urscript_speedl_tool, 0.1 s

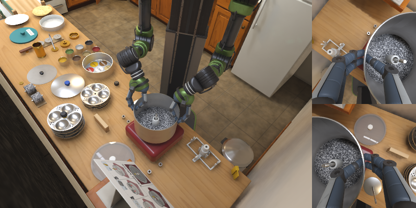R -52 834 620, -14 88 -44, -95 0 30, 0, tips 0 -7 144, 12 6 146, -12 7 146. L 147 834 558, -13 89 -44, -95 0 30, 0, tips 0 8 144, 12 -5 145, -12 -6 146. Base. Camera 1064, 4 79 61, 100 -5 0

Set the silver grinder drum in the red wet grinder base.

speedl(in_tool([-0.012, -0.009, 0.028, 0.00, 0.00, 0.00]), a=5) # right
rq_move(255) # right
set_thumb([0.000, 0.000, 0.000]) # right
set_index([0.000, 0.000, 0.000]) # right
set_middle([0.000, 0.000, 0.000]) # right
speedl(in_tool([-0.017, 0.000, 0.036, 0.00, 0.00, 0.00]), a=5) # left
rq_move(255) # left
set_thumb([0.000, 0.000, 0.000]) # left
set_index([0.000, 0.000, 0.000]) # left
set_middle([0.000, 0.000, 0.000]) # left
set_base([0.000, 0.000, 0.00])
